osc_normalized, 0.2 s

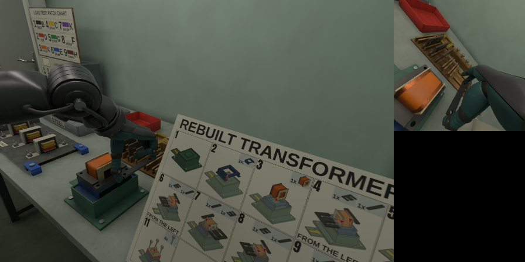R 691 -241 112, 1 -14 -99, 99 10 -1, 93, tips 16 -5 122, 23 115 114, 4 103 123, -8 32 78, -18 32 70. Base. Camera 416 -563 402, 79 45 -42, 53 -84 8

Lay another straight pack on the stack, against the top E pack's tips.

[-0.179, 0.067, -0.028, 0.000, 0.000, 0.000, -1.00, 0.000, 0.000, 0.000, 0.000, 0.000, 0.000, 0.000, 0.000, 0.000, 0.000, 0.000, 0.000, 0.000, 0.000, 0.000, 0.000, 0.000, 0.000]
